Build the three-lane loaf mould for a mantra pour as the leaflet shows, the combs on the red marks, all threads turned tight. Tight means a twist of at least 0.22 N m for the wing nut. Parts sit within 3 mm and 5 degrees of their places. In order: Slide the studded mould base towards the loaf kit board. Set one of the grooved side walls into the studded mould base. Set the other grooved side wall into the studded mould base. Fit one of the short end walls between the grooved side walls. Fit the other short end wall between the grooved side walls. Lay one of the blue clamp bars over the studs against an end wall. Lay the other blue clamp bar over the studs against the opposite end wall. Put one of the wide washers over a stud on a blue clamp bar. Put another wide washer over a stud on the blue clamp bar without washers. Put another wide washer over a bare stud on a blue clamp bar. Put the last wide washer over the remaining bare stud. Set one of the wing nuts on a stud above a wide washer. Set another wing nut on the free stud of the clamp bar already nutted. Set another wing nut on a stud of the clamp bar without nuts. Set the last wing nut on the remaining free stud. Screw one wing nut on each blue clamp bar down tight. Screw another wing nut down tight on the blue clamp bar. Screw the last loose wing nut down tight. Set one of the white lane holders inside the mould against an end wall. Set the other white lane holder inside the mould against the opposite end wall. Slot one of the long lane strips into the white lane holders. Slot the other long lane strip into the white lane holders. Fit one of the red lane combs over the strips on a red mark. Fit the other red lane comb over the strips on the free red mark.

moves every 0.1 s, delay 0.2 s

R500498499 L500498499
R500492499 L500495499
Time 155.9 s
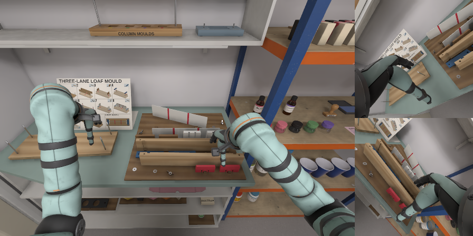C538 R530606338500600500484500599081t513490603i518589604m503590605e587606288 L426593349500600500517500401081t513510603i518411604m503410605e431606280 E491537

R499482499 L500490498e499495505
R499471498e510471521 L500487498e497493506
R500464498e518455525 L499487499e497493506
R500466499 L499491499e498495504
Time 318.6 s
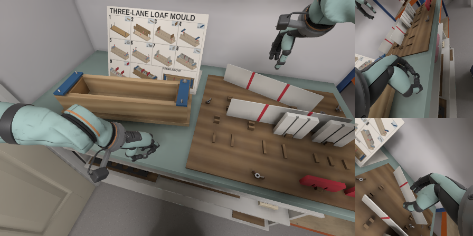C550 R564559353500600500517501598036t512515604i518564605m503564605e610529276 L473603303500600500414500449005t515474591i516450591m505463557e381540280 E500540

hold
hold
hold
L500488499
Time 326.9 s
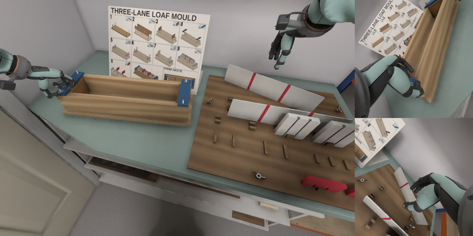C550 R564559353500600500517500598036t512515604i518564605m503564605e612530276 L403587350499600500441500419016t514481591i514441591m504464562e371533262 E500540

L535459469500472499500
L536459469500471499500
L536459469499471499500
L532462472499474499500
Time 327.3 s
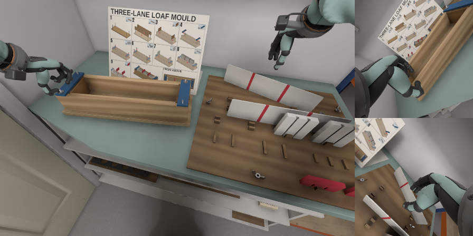C550 R564559353500600500517500598036t512515604i518564605m503564605e611530277 L417570337500600501479500402016t514481591i514441591m505463562e370524253 E500540

L527467476499477500500
L520476481499483500500
L514484487499489500500
L507491493499495500500
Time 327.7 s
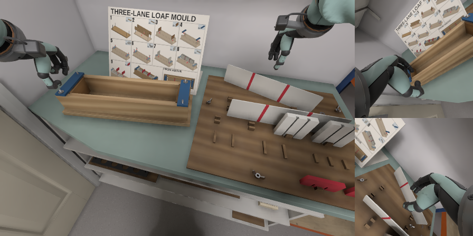C550 R564559353500600500517500598036t512515604i518564605m503564605e611530277 L429556327500600501513501401016t514481591i514441591m505463562e373517256 E500540

hold
L500499499500500500500
L500499499
hold
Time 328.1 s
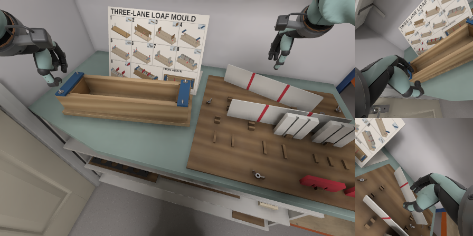C550 R564559353500600500517500598036t512515604i518564605m503564605e611530277 L431554326500600500518500402016t514481591i514441591m505463562e375516257 E500540

hold
Rt500498501i499504501m500496499
Rt500490501i498512501m500483489
Rt500481501i496520500m501477476
Rt500478499i495521498m502478463
Rt500483497
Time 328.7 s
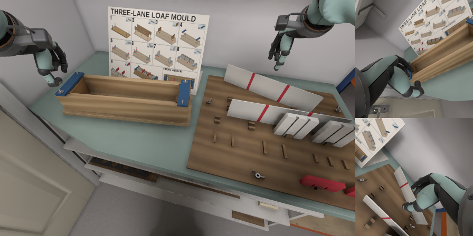C550 R564559353500600500517500598040t512510605i517571607m503553599e611530277 L431554326500600500518500402016t514481591i514441591m505463562e375516257 E500540

Ri498506498
Rm500498494
Rm500500496
hold
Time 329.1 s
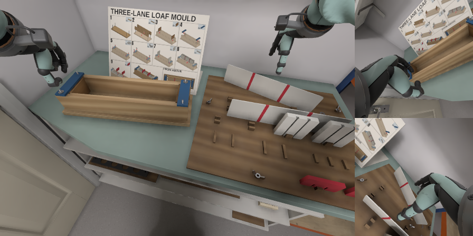C550 R564559353500600500517500598059t512490603i513587604m505536566e611530277 L431554326500600500518500402016t514481591i514441591m505463562e375516257 E500540

Rm500501498
hold
hold
R510504499500502500500t500504501i500499500
R522511499500505500500t501510500i500494502
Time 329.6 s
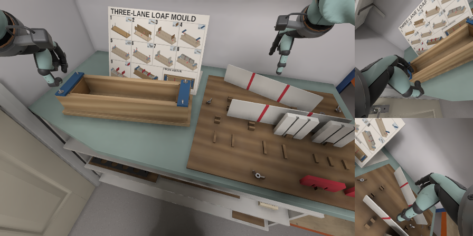C550 R564559353500600500517500598061t512489603i513589604m505537563e611530277 L431554326500600500518500402016t514481591i514441591m505463562e375516257 E500540

R535518498500509500500t501514495i500489497
R545523499500511500500t500516488i500485490
R552527499500512500500t500512488i500488488
R555529499500513500500t500511491i500491489
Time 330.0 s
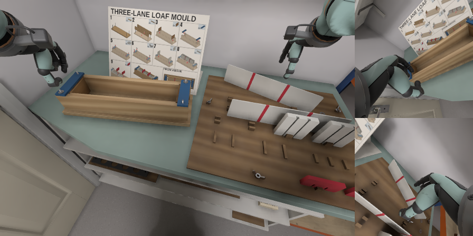C550 R578567353500600499529501596040t513504599i513576603m505537563e616532271 L431554326500600500518500402016t514481591i514441591m505463562e375516257 E500540

R556529499501514499500t502511496i501490494
R556529499501514499500i501490498
R556529498500514500500t500503500i501494498m500500499
R556529499500514500500t500501500i500499500
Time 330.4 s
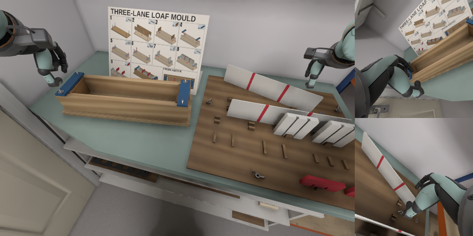C550 R603581353500600500548500588021t514516591i514563591m505537563e621536263 L431554326500600500518500402016t514481591i514441591m505463562e375516257 E500540

R555530499500513499500t500502499i501496499
R553530499500513499500t501511497i502489497m500500498
R542533499501511499500t500501500i500499501m500500501
R528535499501507499500t500504499i500496499m500499500
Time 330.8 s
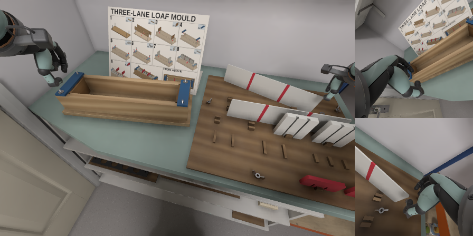C550 R625593353499600499563501578017t514519590i514560591m505537562e623540261 L431554326500600500518500402016t514481591i514441591m505463562e374516258 E500540

R515529499501504499500t500496501i499505502m500500501
R504520500
R500510499
R499502499500500500500
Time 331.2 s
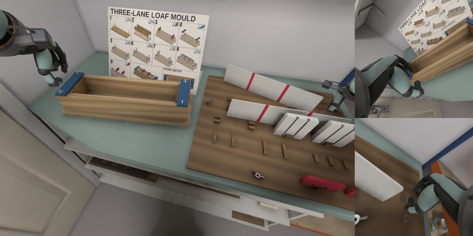C550 R636607353500600500570500571012t514522590i514557591m505536562e623546263 L431554326500600500518500402016t514481591i514441591m505463562e374516257 E500540

hold
hold
hold
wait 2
R499505499
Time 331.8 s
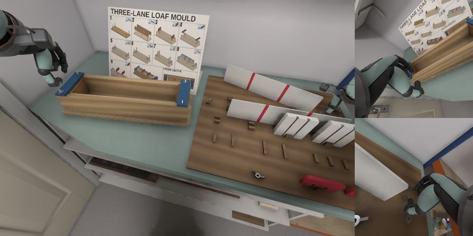C550 R636609353500600500570500571016t514519590i514559592m505537562e623547263 L431554326500600500518500402016t514481591i514441591m505463562e374516258 E500540

R498513498e498504505
R498514498
R499511499
R500506499
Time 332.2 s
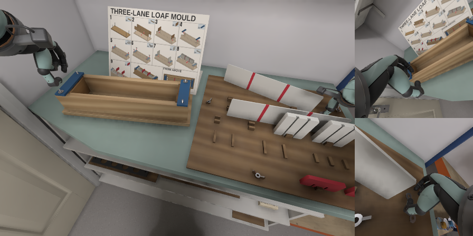C550 R636613353500600500570500571016t514519590i514559592m505537562e622548264 L431554326500600500518500402016t514481591i514441591m505463562e374515257 E500540

hold
hold
Rt500502500i500498500
Rt500505500i500495500
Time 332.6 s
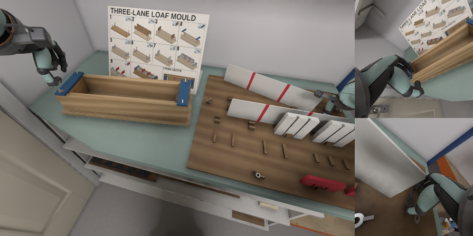C550 R636615353500600500570500571016t514519590i514559591m505537562e622549264 L431554326500600500518500402016t514481591i514441591m505463562e375516257 E500540

hold
Ri500496500
Ri500496501
Rt500501500i500496501
Rt500502500i500496500
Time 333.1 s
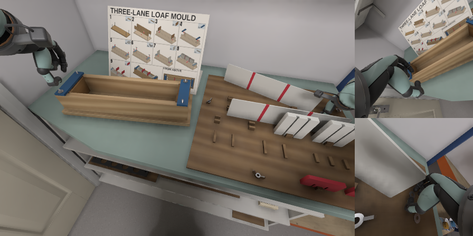C550 R636615353500600500570500571010t514524590i515555591m505537562e622549264 L431554326500600500518500402016t514481591i514441591m505463562e375516257 E500540

Rt501503500i501495500
Ri501495500
Rt500499500i500499500
R499500499t500502498i500498498m500500499
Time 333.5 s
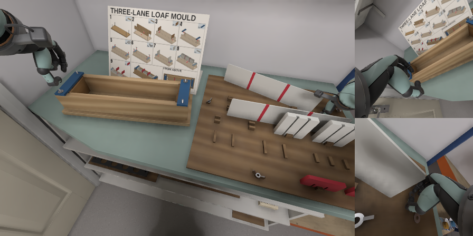C550 R636615353500600500570500571006t514525591i515551591m505537562e622549264 L431554326500600500518500402016t514481591i514441591m505463562e375516257 E500540

Rt500504498i500497498m500500497
R500499499
R500495499t501505498i501496499m500500497
R500491499m500500497
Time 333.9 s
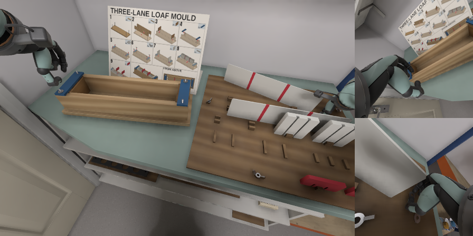C550 R636615353500600500570500571006t514525590i515551591m505537561e622549264 L431554326500600500518500402016t514481591i514441591m505463562e375516257 E500540

R499488499t501503499i501497499
R499487499i500498499m500500497
R500486499
R500485499t500502499m500500499
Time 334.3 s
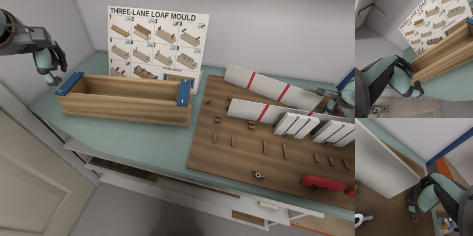C550 R636612353500600500570500571006t514526590i516550592m505537557e622547263 L431554326500600500518500402016t514481591i514441591m505463562e374516257 E500540

R499490499m500500501
hold
hold
hold
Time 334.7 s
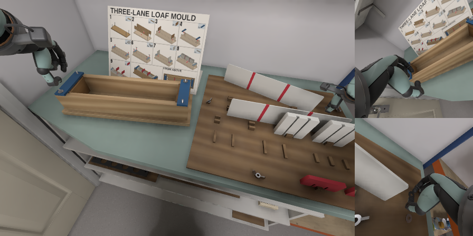C550 R636608353500600500570500571006t514526590i515550591m505537557e623546263 L431554326500600500518500402016t514481591i514441591m505463562e374516257 E500540

hold
R499486499
R498472499
R491458498500498500500
R480450497500495500500
